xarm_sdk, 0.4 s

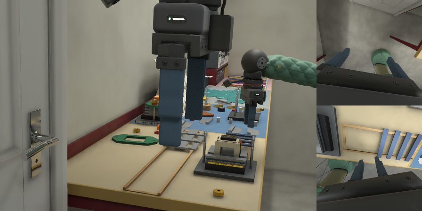R 574 -505 106, 1 1 -100, 35 -94 -1, 33. L 605 468 321, 0 0 -100, 0 -100 0, 110. Base. Camera 519 893 422, 26 -95 -19, -96 -27 4
right.set_servo_cartesian([574.2, -505.0, 105.9, -179.7, -0.5, 20.5])
right.set_gripper_position(252)
left.set_servo_cartesian([605.1, 468.1, 321.5, 180.0, 0.1, 0.0])
left.set_gripper_position(850)
base.move(0.0, 0.0, 0.0)

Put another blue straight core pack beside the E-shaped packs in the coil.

right.set_servo_cartesian([559.8, -549.5, 74.3, -179.9, -0.1, -0.7])
left.set_servo_cartesian([605.1, 467.8, 321.6, 180.0, 0.1, 0.0])
